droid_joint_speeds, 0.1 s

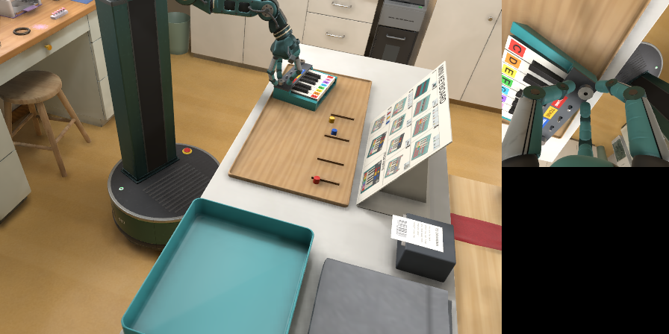R joints -33 5 85 -10 -51 -164, 421 203 858, 1 0 -100, -93 -36 0, 38, tips 0 -27 152, 23 14 152, -23 13 152. Torso joints 827. Base. Camera 1171 -878 1575, -47 60 -65, 75 66 7

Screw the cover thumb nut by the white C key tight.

[0.00, 0.00, 0.00, 0.00, 0.00, 0.00, 0.87, 0.000, 0.041, 0.000, -0.031, -0.021, 0.000, 0.031, -0.021, 0.000, 0.000, 0.000, 0.000, 0.00]
